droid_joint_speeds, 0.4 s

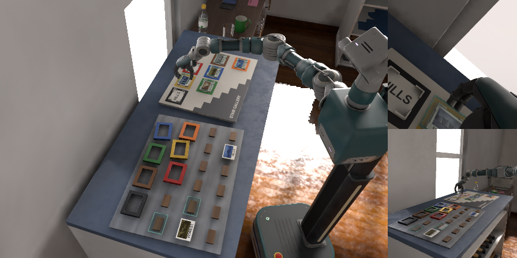R joints 67 74 -73 60 77 -49 13, 560 -623 69, -6 -2 -100, 91 -41 -5, 49, tips 15 13 124, 24 77 125, 6 77 125, -10 43 56, -22 41 51. Torso joints 713. Base. Camera 672 680 1144, -8 -65 -75, -99 11 1

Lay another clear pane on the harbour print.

[-0.12, -0.11, 0.05, -0.37, 0.21, 0.13, -0.33, 0.64, 0.000, 0.000, 0.000, 0.000, 0.000, 0.000, 0.000, 0.000, 0.000, 0.000, 0.000, 0.000, 0.000, 0.000, 0.000, 0.000, 0.000, 0.000, 0.000]
